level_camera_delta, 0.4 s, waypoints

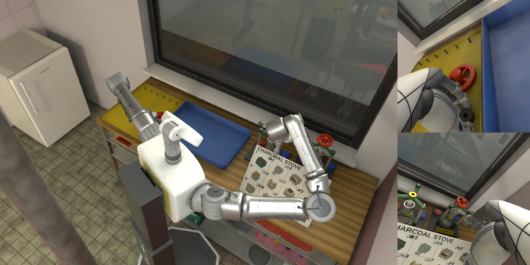R 381 1152 957, 0 100 0, 81 0 58, 104, tips 9 -10 133, 25 112 135, 6 113 135, -11 113 131. L -311 1606 1534, 0 100 0, -11 0 -99, 20, tips 15 -30 135, 25 -67 136, 7 -67 135, -11 -44 70. Base. Camera 2407, -1 74 67, 100 1 0

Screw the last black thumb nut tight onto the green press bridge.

R500500500t500500500m500500500r500500500 L514440501501510499484t502475492i498512496m499510495r500500496 B500500500
